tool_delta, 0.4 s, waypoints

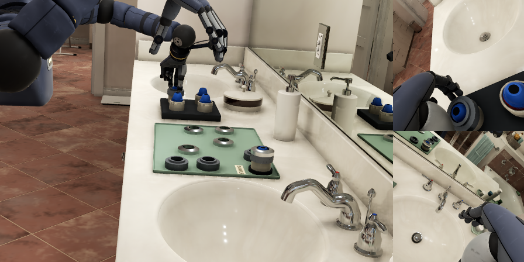R -6 162 1023, 0 100 0, 100 0 -1, 96, tips 15 -12 123, 21 106 124, 4 106 125, -13 107 122, -28 104 102. L -35 428 1862, 1 100 0, 29 0 -96, 58, tips 15 -10 124, 23 -83 125, 6 -83 125, -10 -41 66, -21 -39 60. Base. Camera 497, 2 29 96, 100 -8 0

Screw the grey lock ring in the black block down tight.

R500499500 L499500500500499497498t500497500i500502500m500502500r500500500l500500500 B500500500
